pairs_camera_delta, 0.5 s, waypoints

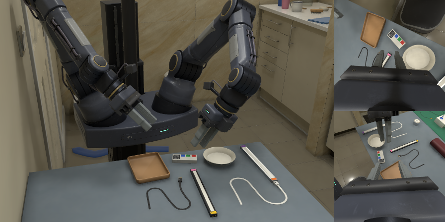R -52 34 1067, 72 69 6, -21 30 -93, 52. L 96 92 1065, -51 78 37, 71 13 70, 30. Camera 623, 0 -90 -43

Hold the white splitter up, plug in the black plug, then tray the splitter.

R: position x=+48 y=+61 z=+30 rotation rx=+6.5 ry=-9.5 rz=+4.2 | L: position x=-46 y=+60 z=-39 rotation rx=-2.5 ry=+33.5 rz=-5.7
